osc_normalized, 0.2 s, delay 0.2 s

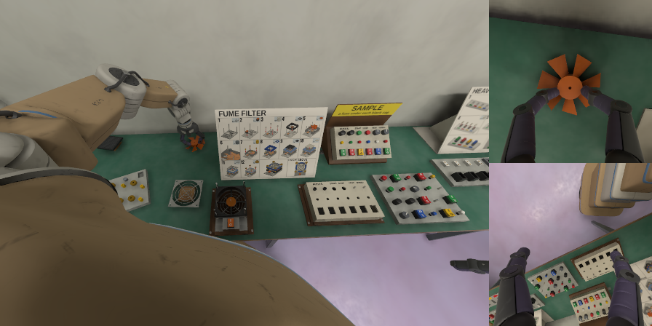R 271 -364 312, 0 0 -100, 0 100 0, 126, tips 0 -74 146, 0 74 147. L 454 525 21, 11 9 -99, 64 -77 0, 32, tips 0 24 145, 0 -25 146. Base. Head 28 55. Camera 80 34 644, 50 27 -82, 47 -88 0

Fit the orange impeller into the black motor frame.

[0.002, 0.000, 0.000, 0.000, 0.000, 0.000, -1.00, 0.000, 0.000, 0.000, 0.000, 0.000, 0.000, -0.017, -0.015, 0.105, 0.000, 0.000, 0.000, 0.73, 0.000, 0.000, 0.000, 0.000, 0.000, 0.000, 0.000, 0.000, 0.000, 0.000, 0.000]
